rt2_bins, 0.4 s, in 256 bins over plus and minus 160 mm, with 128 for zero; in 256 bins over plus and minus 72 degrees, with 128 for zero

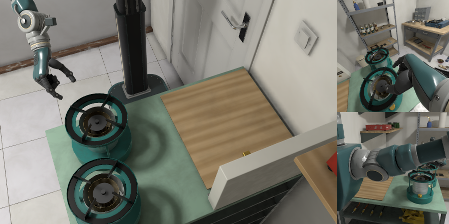R 497 -404 323, 52 49 -70, 70 -72 1, 40, tips 15 9 124, 15 84 125, 6 44 74, -10 40 66, -21 39 59. Base. Camera 1228 -383 1212, -50 23 -84, 38 92 3

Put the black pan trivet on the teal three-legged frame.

1 128 128 128 128 128 128 149 128 128 128 128 128 128 128 128 128 128 128 128 128 128 128 128 128 128
